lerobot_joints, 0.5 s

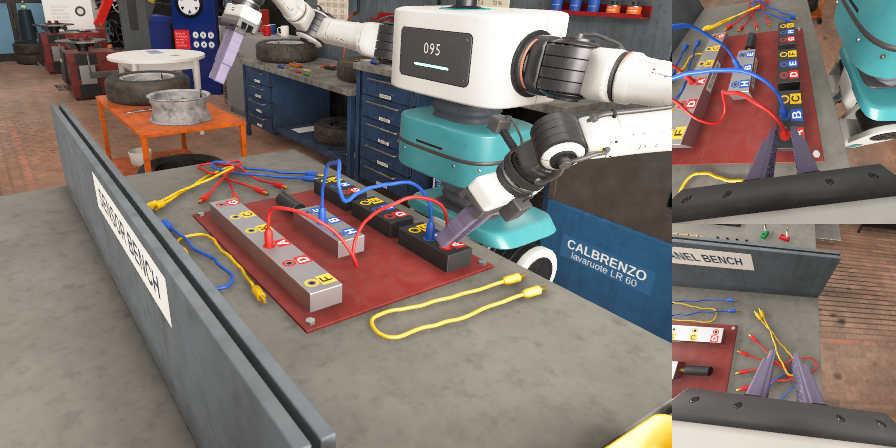R joints 101 85 -69 117 89 -97 36, 433 -416 1138, 45 -4 -89, -8 -100 0, 30. L joints 99 101 -112 137 111 -58 -60, 277 229 946, 7 -62 -78, -99 -10 -1, 25. Torso joints 384. Base. Camera 896 838 1342, -49 -77 -41, -85 53 1
{"right_j1.pos": 100.5, "right_j2.pos": 84.7, "right_j3.pos": -68.5, "right_j4.pos": 117.1, "right_j5.pos": 89.3, "right_j6.pos": -96.7, "right_j7.pos": 36.3, "right_grip.pos": 24, "left_j1.pos": 98.6, "left_j2.pos": 101.3, "left_j3.pos": -112.3, "left_j4.pos": 136.5, "left_j5.pos": 111.5, "left_j6.pos": -57.8, "left_j7.pos": -59.9, "left_grip.pos": 19, "t1.pos": 384.2, "forward.pos": 0.0, "left.pos": 0.0, "turn_left.pos": 0.0}

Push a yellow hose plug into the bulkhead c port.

{"right_j1.pos": 98.9, "right_j2.pos": 75.0, "right_j3.pos": -69.5, "right_j4.pos": 113.8, "right_j5.pos": 87.6, "right_j6.pos": -98.5, "right_j7.pos": 42.4, "right_grip.pos": 18, "left_j1.pos": 100.1, "left_j2.pos": 103.8, "left_j3.pos": -108.7, "left_j4.pos": 136.2, "left_j5.pos": 114.7, "left_j6.pos": -62.8, "left_j7.pos": -60.7, "left_grip.pos": 23, "t1.pos": 384.1, "forward.pos": -0.1, "left.pos": 0.0, "turn_left.pos": 0.0}
